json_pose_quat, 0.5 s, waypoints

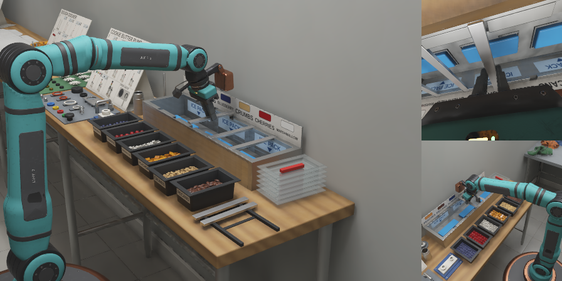R 356 596 119, 17 29 -94, -86 51 0, 19. Camera 1153 -1058 782, -40 83 -38, 90 43 -1
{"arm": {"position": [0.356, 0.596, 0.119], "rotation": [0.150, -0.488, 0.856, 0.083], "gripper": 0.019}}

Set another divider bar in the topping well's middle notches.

{"arm": {"position": [0.355, 0.599, 0.117], "rotation": [0.149, -0.488, 0.856, 0.085], "gripper": 0.010}}
